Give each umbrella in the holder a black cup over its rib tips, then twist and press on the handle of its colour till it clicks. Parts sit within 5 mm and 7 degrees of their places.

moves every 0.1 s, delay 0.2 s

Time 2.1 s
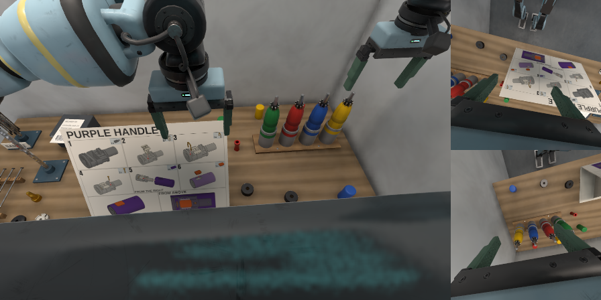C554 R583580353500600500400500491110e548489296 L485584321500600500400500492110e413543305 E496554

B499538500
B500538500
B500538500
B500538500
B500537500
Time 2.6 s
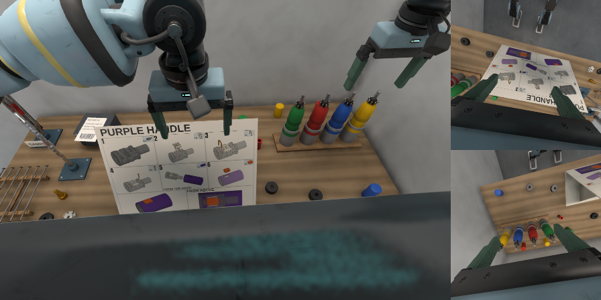C554 R583580353500600500400500491110e549489296 L485584321500600500400500492110e413543305 E496554

B500535500
B500532500
B500530500
B500528500
B500525500
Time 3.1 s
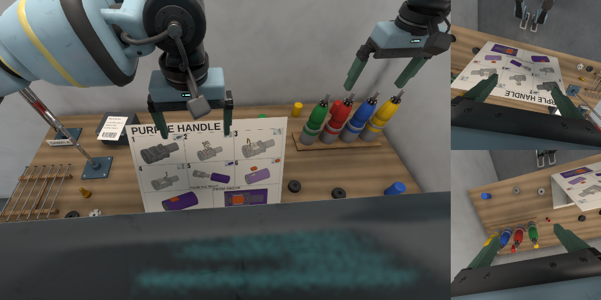C554 R583580353500600500400500491110e549489296 L486584321500600500400500492110e413543305 E496554

B500521500
B500518501
B500514500
B500510500
B500505500
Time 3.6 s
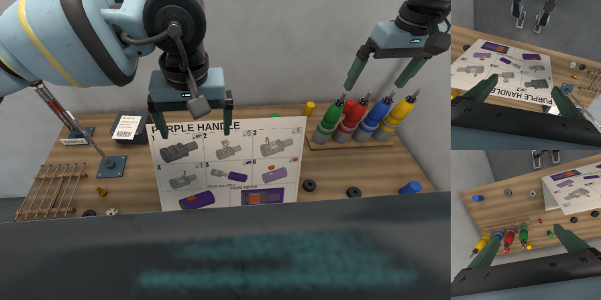C554 R583580353500600500400500491110e548489296 L486584321500600500400500492110e412543305 E496554

hold
hold
hold
hold
hold
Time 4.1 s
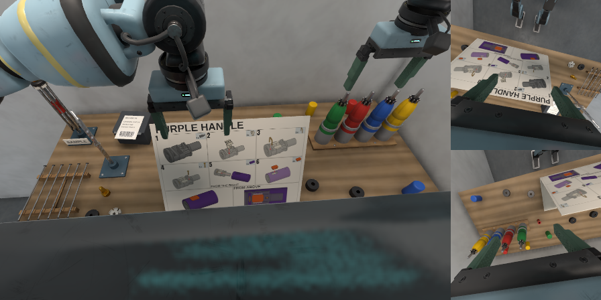C554 R583580353500600500400500491110e546489296 L485584321500600500400500492110e411543305 E496554

R500498500 L500499500
R500498500e498499499 L500498500e500502504
Re496500501 Le500506508
R500502500e495503503 L500502500e500510511
R500499501e495502500 Le500507510
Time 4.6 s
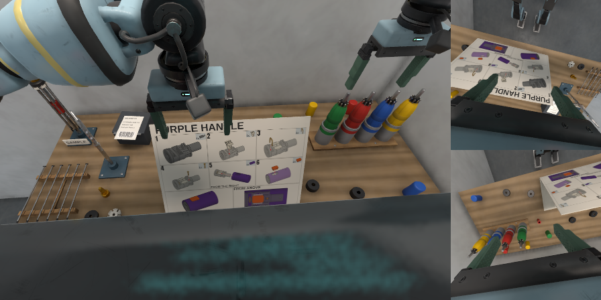C554 R583579352500600500400500491110e547488294 L486583319500600500400500492110e411542304 E496554

L500499500
hold
hold
hold
hold
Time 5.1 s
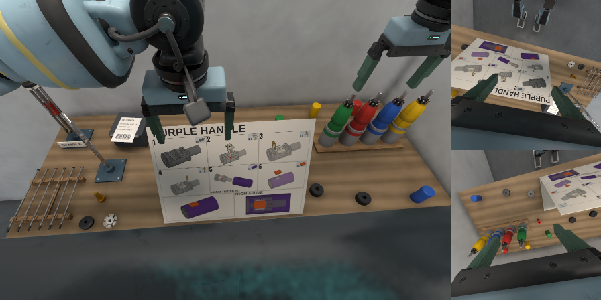C554 R584575347500600501400500491110e545486289 L486579314500600501400500492110e411542303 E496554

R500502500500501500460 L500500500
R499509497499503500460e494507505
R498519494497507500460
R496532492494512500500e496516514
R495539490493516500500e498518516
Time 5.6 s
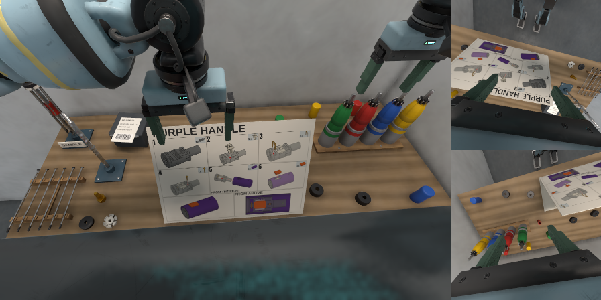C554 R584578346500600499400500495080e545487290 L486579314500600500400500492110e411542302 E496554

R495545488493517501500e496526520 Le501500500
R494547487493517501500e493532522
R494545488493518501500e497531520
R493546488493518502500
R494545488493517503500
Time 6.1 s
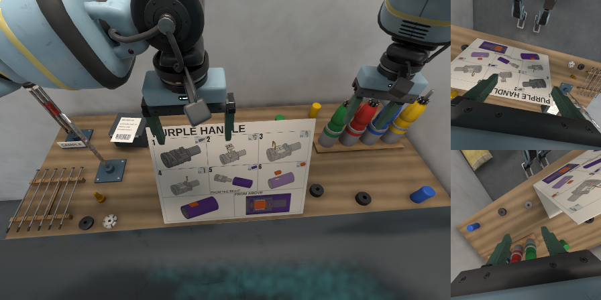C554 R581600340497599487403500524062e542499299 L486579314500600500400500492110e412542302 E496554

R494547487493517503500e504535518
R493546488494518503500e502537516
R493544489494518504500e505537515
R493544489494517504500e505540513
R493546489495517505500e503544511
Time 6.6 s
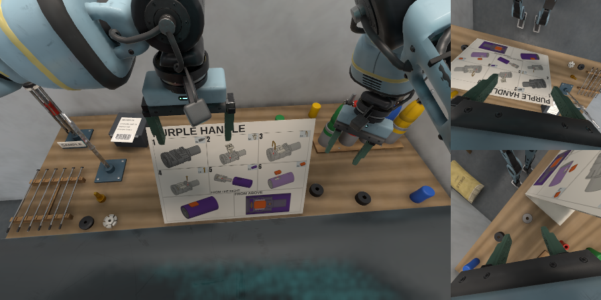C554 R577625333485596477416500555062e543517309 L486579314500600500400500492110e412542302 E496554

R493545491496518505500e501548508
R494544491495517505500e503548506
R496534495497513504500e504538503
R498524498498509503500e503527500
R499512500499505502500e502515500
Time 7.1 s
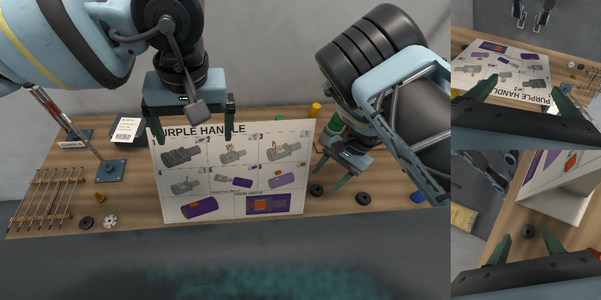C554 R574649328469592475438501578062e545541315 L486579314500600500400500492110e412542302 E496554

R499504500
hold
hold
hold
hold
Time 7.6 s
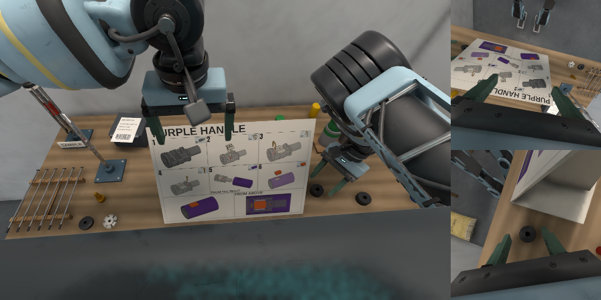C554 R573654328465590476443500582062e546549315 L486579314500600500400500492110e412542302 E496554

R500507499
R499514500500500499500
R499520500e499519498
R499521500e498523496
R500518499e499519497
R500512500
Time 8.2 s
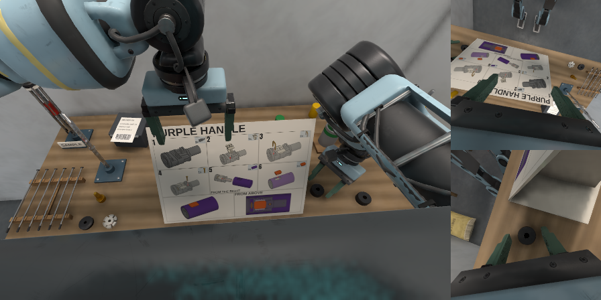C554 R573659328466591476443501582062e546553314 L486579314500600500400500492110e412542302 E496554

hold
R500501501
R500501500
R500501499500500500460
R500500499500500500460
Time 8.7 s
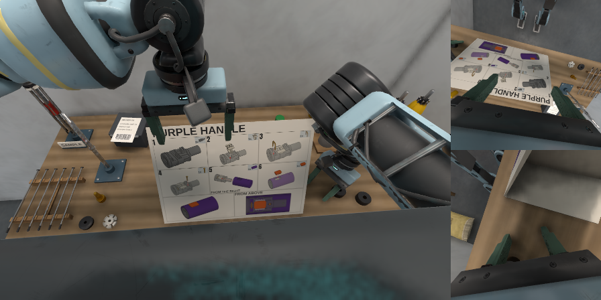C554 R573664328466591476443500582062e546559314 L486579314500600500400500492110e412542302 E496554

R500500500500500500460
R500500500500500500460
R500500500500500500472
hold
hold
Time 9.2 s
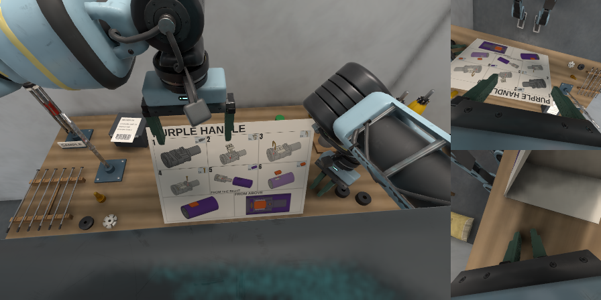C554 R573664328466591476443500582013e546559314 L486579314500600500400500492110e412542302 E496554

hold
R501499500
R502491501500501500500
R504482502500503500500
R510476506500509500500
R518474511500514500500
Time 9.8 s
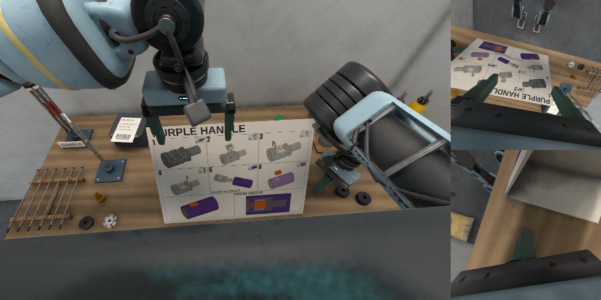C554 R573663328466591476443500582000e546558314 L486579314500600500400500492110e412542302 E496554

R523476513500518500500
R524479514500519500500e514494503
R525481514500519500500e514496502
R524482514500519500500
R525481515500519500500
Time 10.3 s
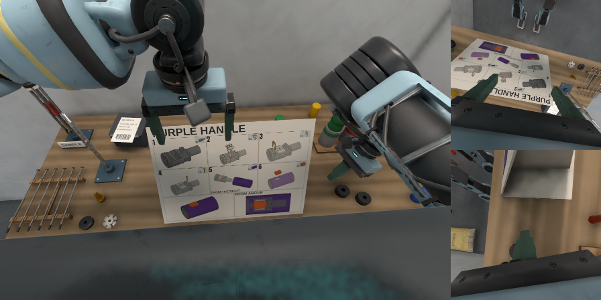C554 R582650333461591486466500594000e551551316 L486579314500600500400500492110e411542302 E496554

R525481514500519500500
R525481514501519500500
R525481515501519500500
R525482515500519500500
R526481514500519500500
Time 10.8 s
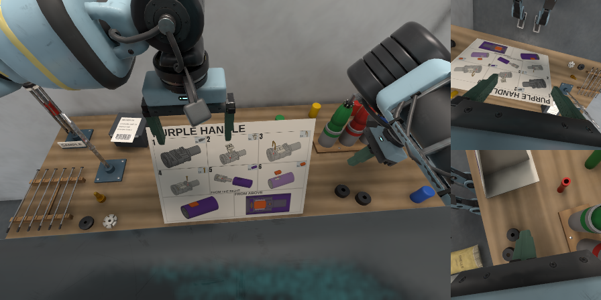C554 R596640341458591501502500600000e561546317 L486579314500600500400500492110e412542302 E496554

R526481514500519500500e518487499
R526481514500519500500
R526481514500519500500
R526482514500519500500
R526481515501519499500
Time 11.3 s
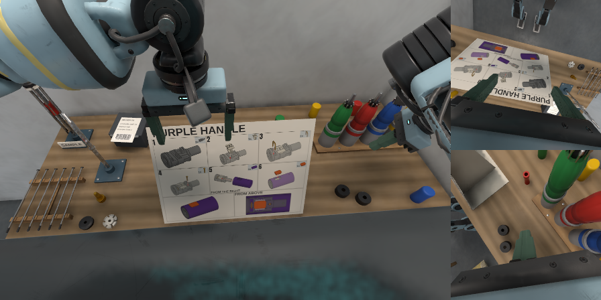C554 R610630349461591515536500593000e570540317 L486579314500600500400500492110e412542302 E496554

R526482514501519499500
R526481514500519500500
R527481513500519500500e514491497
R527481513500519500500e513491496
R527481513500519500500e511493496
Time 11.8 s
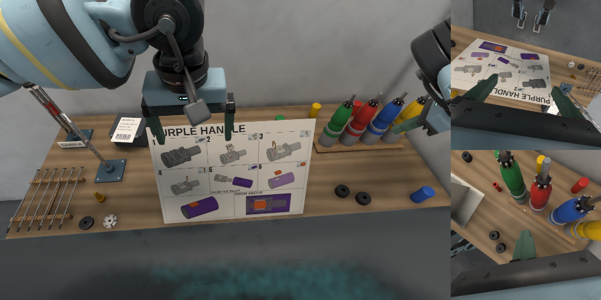C554 R624620357469591528567500574000e577536315 L486579314500600500400500492110e412542302 E496554

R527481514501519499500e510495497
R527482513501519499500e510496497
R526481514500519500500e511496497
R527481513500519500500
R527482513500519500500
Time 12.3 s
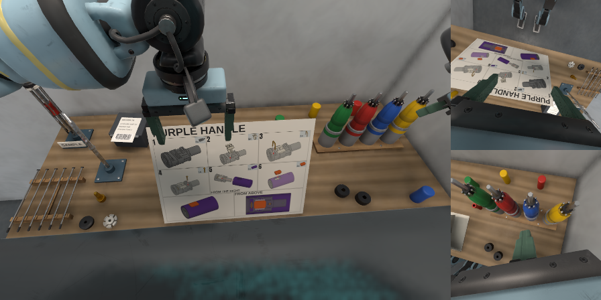C554 R638610364481591538589500546000e583533314 L486579314500600500400500492110e412542302 E496554

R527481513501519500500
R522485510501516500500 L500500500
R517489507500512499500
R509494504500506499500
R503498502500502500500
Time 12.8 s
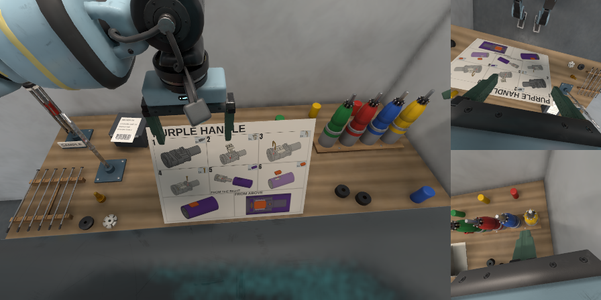C554 R652600371494591542599500514000e590533312 L486579314500600500400500492110e412542302 E496554

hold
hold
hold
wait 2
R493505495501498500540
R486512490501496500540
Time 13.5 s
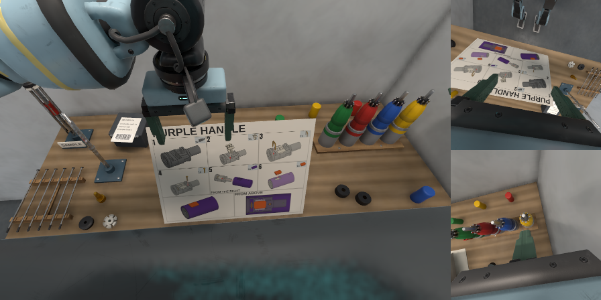C554 R654598372497591542600500509000e591533311 L486579314500600500400500492110e412542302 E496554

R476520484502493500540e479493505
R469526478503491500540
R463530474504490501531
R462532473504489501500
R462532473503489501500
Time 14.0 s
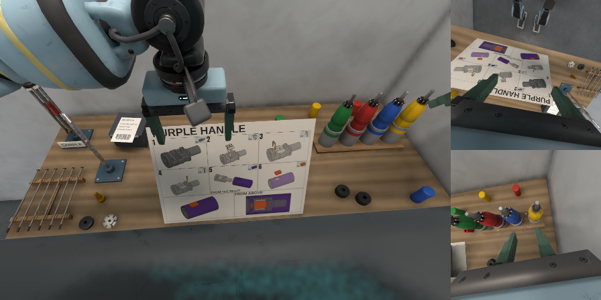C554 R645606365492589545598499518045e582531313 L486579314500600500400500492110e412542302 E496554

R462533472503489502500e486502502
R461533472503489502500
R462532473503489502500
R462532473503488502500
R462532473503489502500
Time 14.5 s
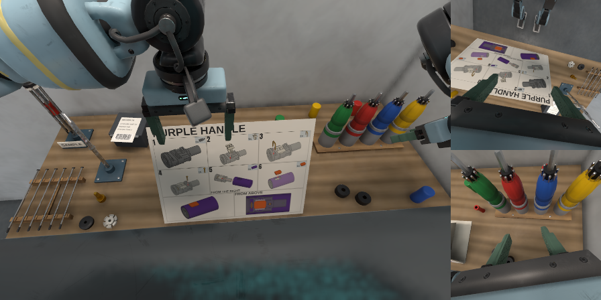C554 R625624350481585548593500537061e573532315 L486579314500600500400500492110e412542302 E496554

R461532472503489502500e482529503
R462532472503489502500e475540502
R464532474503489502500e475545500
R469532478503490502500e477546496
R479529485503492502500e486539494
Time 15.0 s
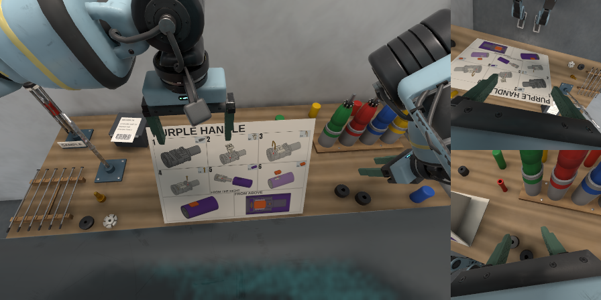C554 R604641335469582548583500555061e564546317 L486579314500600500400500492110e412542302 E496554

R491522493502494502500e495529494
R497513498e498517497
hold
hold
hold
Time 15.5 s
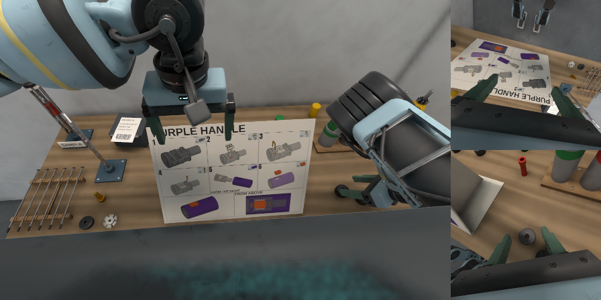C554 R594654328460579547576500565061e557563315 L486579314500600500400500492110e411542302 E496554

hold
R500506500e499507498
R499512500e497514496
R498517500e495520494
R499518500e498518494
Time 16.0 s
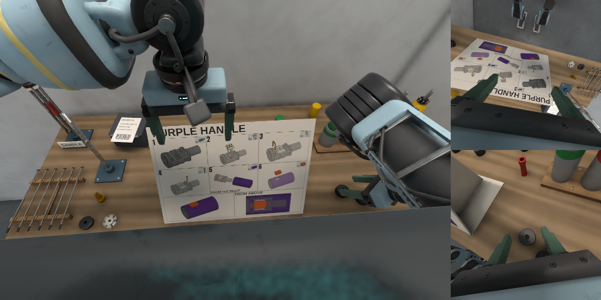C554 R594655328460579547576500565061e557564314 L486579314500600500400500492110e412542302 E496554

R500515500
R500510501500500500500
R500506500
hold
hold
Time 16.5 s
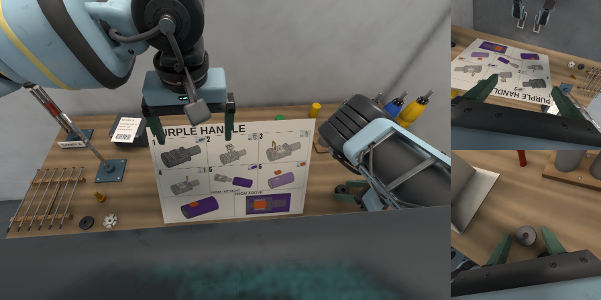C554 R594663329460579546576500565061e556572312 L486579314500600500400500492110e412542302 E496554

R500500500500500500460
R500500500500500500460
R500500500500500500460
R500500500500500500460
R500498500
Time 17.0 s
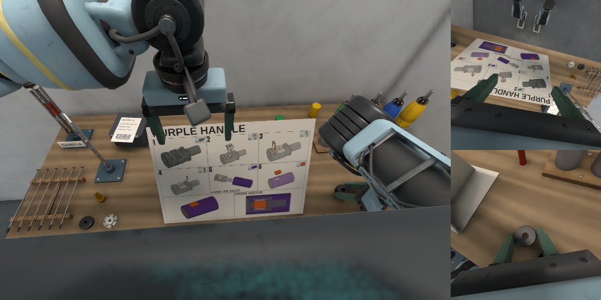C554 R594664329460579546576500565041e557572312 L486579314500600500400500492110e412542302 E496554

R501490501
R502480503500501500500
R507467509500503500500
R513457514500505500500
R518452519500507500500
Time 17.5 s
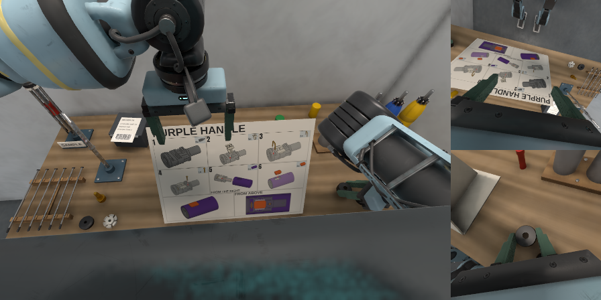C554 R594659329460579547576500565040e556570313 L486579314500600500400500492110e412542302 E496554

R520452522500508500500
R521452524500508500500
R522452523500508500500
R522452524500509500500
R523453525500509500500
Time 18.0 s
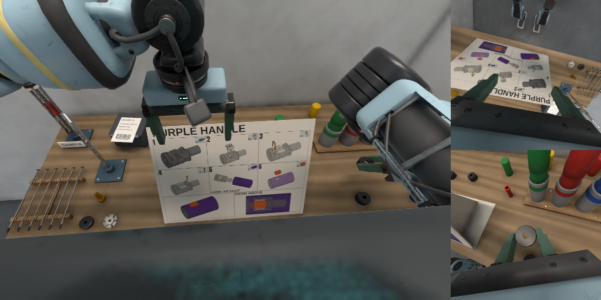C554 R604634339466579551584500555040e556552316 L486579314500600500400500492110e412542302 E496554

R525455527500509500500e509470500
R527458529500509500500e512473499
R530463532500510500500
R533467534501510500500
R536474537501510499500
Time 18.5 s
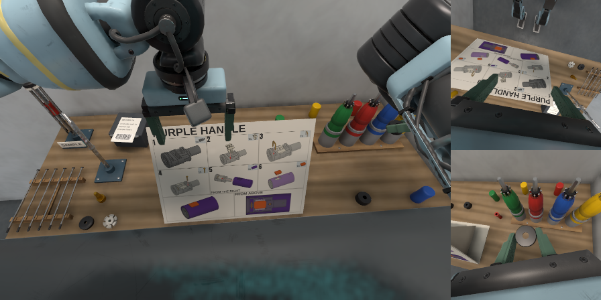C554 R617609353475579556592501540040e560536316 L486579314500600500400500492110e412542302 E496554

R538480540501510499500
R539487542500510500500
R539494541500510500500
R536500537501509499500
R532504533501508499500
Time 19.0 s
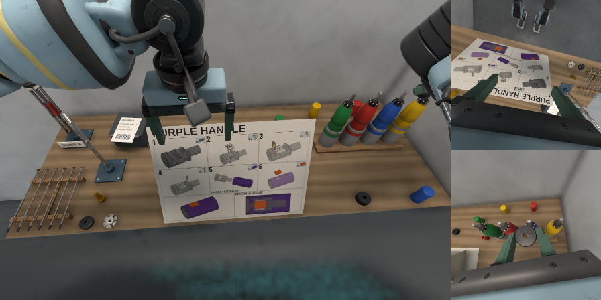C554 R636596374485579559597501523040e574534316 L486579314500600500400500492110e412542302 E496554

R527505529501507500500
R521506523501505500500
R513505514501503500500
R505503506
hold
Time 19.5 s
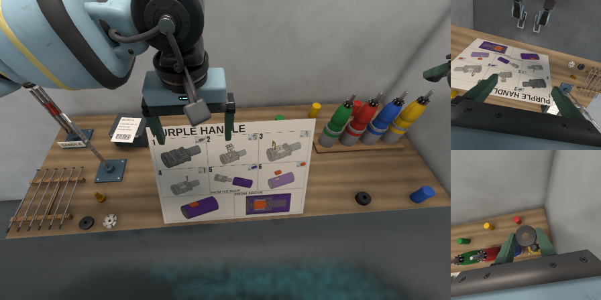C554 R651597391494579561600500510040e594544311 L486579314500600500400500492110e411542302 E496554

R499501500
hold
hold
hold
hold
R501504492
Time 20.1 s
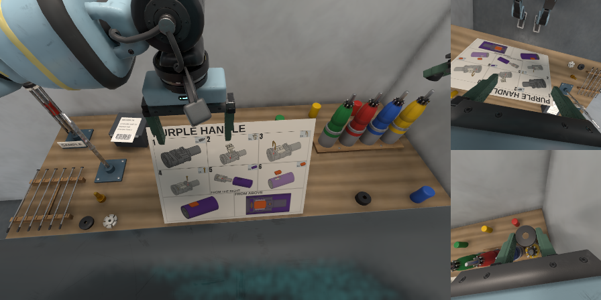C554 R653598392495579561600500509040e597545310 L486579314500600500400500492110e412542302 E496554

R501507484
R501511481e487495505
R501513482
R501515488
R500514495
